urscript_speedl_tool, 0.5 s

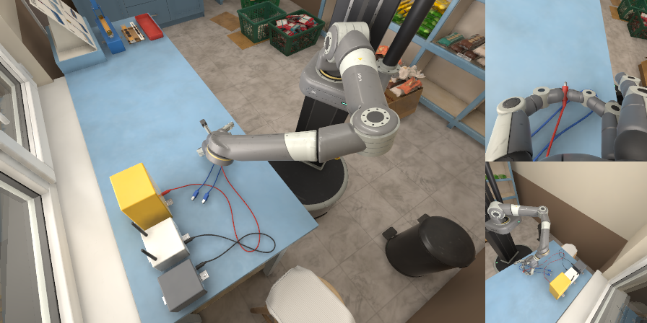R -116 762 593, -20 73 65, 86 -20 48, 4, tips 0 -16 158, 30 96 175, 0 11 161, -30 98 175. Camera 1561, 0 84 55, 100 0 0

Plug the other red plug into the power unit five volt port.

speedl(in_tool([-0.137, -0.082, -0.173, 0.37, 0.17, -0.73]), a=5)
rq_move(255)
set_thumb([0.000, 0.008, -0.006])
set_index([0.000, 0.000, 0.000])
set_middle([0.000, -0.014, -0.010])
set_ring([0.000, -0.002, 0.001])
